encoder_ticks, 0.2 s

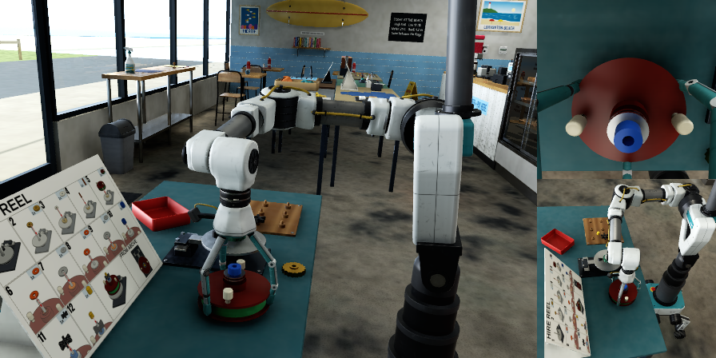R joints 100 -9 -99 80 -85 82 20, 406 245 28, 0 0 -100, -36 -93 0, 132, tips 0 -70 199, 62 38 199, -64 38 199. Torso joints 266. Base. Camera 105 1030 540, 28 -92 -29, -95 -30 5
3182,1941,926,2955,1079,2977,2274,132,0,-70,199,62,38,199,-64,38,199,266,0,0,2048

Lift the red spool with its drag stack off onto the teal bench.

3171,1940,917,2954,1069,2966,2274,118,0,-27,197,3,6,192,-6,4,193,266,0,0,2048
